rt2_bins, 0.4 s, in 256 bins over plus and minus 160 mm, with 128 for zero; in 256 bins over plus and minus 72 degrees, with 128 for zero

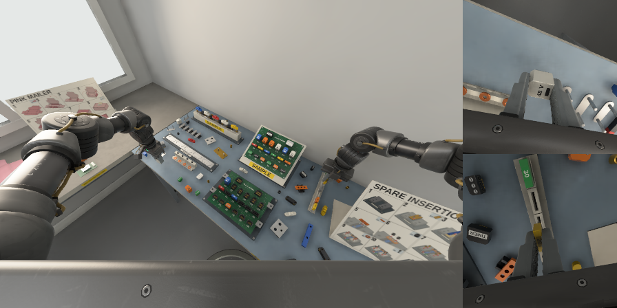R 492 -466 64, 0 0 -100, -57 -82 0, 8. L 622 396 57, 0 1 -100, 48 88 1, 27. Base. Head 0 52. Camera 127 0 739, 62 0 -79, 0 -100 0

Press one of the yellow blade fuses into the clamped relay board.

0 132 168 184 128 128 163 255 109 90 166 128 129 146 255 128 128 128 128 128
